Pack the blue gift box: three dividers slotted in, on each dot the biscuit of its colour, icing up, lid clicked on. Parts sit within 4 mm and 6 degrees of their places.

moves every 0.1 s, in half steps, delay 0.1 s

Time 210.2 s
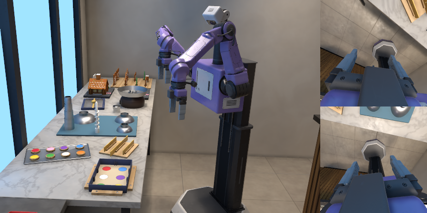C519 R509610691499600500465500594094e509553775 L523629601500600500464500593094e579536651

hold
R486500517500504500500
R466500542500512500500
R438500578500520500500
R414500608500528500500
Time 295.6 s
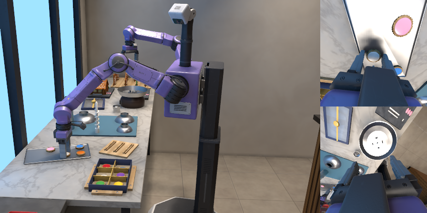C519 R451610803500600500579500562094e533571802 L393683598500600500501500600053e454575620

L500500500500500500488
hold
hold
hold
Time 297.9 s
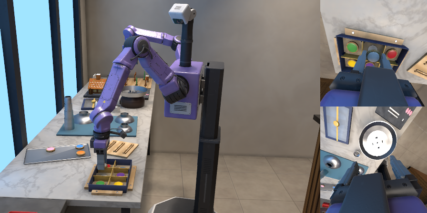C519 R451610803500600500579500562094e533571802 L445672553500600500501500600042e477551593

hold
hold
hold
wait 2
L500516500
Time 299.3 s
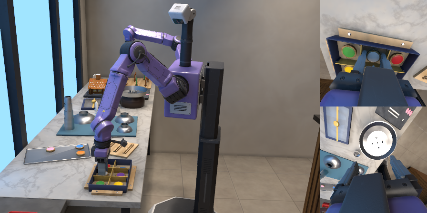C519 R451610804500600500579500562094e533571802 L445682553500600500502500600043e473557588

hold
hold
hold
L500490500
L500478500
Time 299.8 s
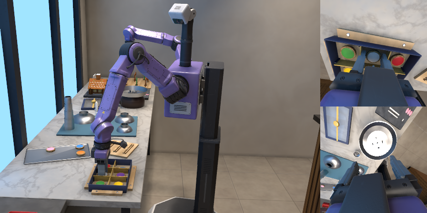C519 R451610804500600500579500562094e533571802 L445683553500600500502500600045e473557588

L500464500
L501454502
L500444500
L497438505
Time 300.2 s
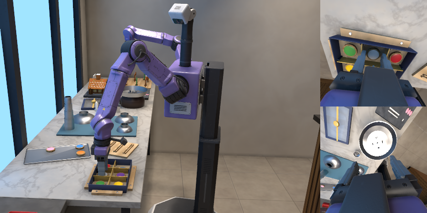C519 R451610803500600500579500562094e533571802 L445677553500600500502500600045e476553591

L480440532
L460450567
L438468604e487484584
L423484626e477496592
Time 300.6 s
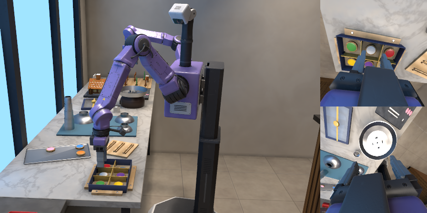C519 R451610803500600501579500562094e533571802 L442668558500600500502500600045e477548601

L418496639e471506594
L415500641501500502508e473510590
L414500644
L414500644
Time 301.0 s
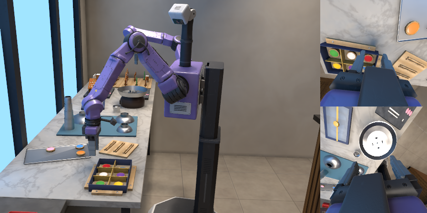C519 R451610804500600500579500562094e533571802 L428667580500600499502501600053e472549616

L411500644
L413504643
L415520638
L421538630
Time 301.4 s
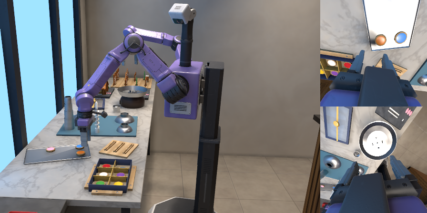C519 R451610804500600500579500562094e533571802 L416667601500600499502501600053e470552626

L440558600
L460566564
L480552529
hold
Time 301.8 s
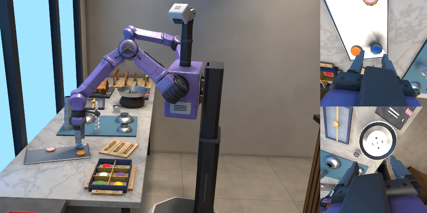C519 R451610804500600500579500562094e533571802 L405676620500600500502500600053e463563635

L498508501
L500500500500500500500
hold
L500500500
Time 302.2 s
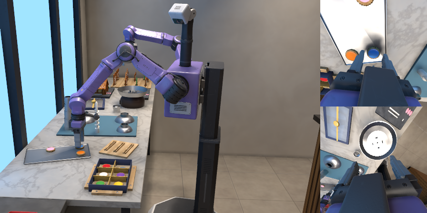C519 R451610804500600500579500562094e533571802 L404678620500600500502500600053e462564635

hold
hold
hold
L502512499
L502522499
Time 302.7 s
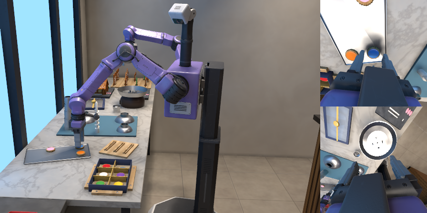C519 R451610804500600500579500562094e533571802 L404678620500600500502500600053e462564635

L502528499e490518503
L500524500e491516505
L500516500
hold
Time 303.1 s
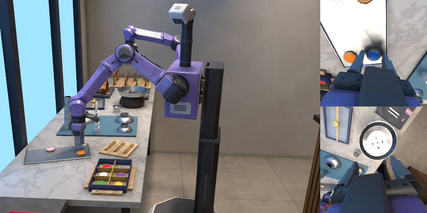C519 R451610803500600500579500562094e533571802 L405682620500600500502500600053e461567635

hold
L500500500500500500487
hold
hold
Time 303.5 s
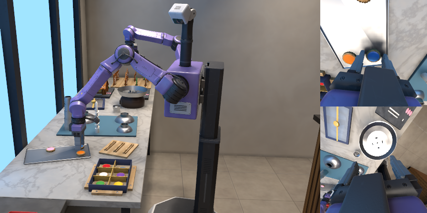C519 R451610804500600500579500562094e533571802 L405683620500600500502500600042e460567635

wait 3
L502486499
L505468496
L523444481
L548432460
